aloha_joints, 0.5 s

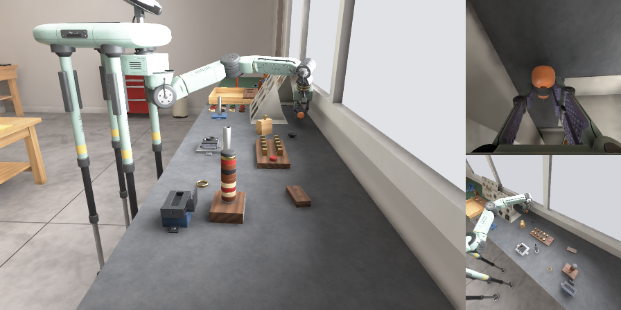R joints -43 110 102 64 -89 -99 -113, 841 232 67, -4 43 -90, -99 -11 -1, 32. Torso joints 601. Base. Camera 877 -1285 417, -22 91 -36, 97 24 0
[-0.754, 1.917, 1.779, 1.112, -1.562, -1.721, -1.972, 0.26, 0.601, 0.000, 0.000, 0.000]

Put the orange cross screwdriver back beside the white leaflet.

[-0.756, 1.868, 1.793, 1.152, -1.538, -1.685, -2.023, 0.24, 0.601, 0.000, 0.000, 0.000]
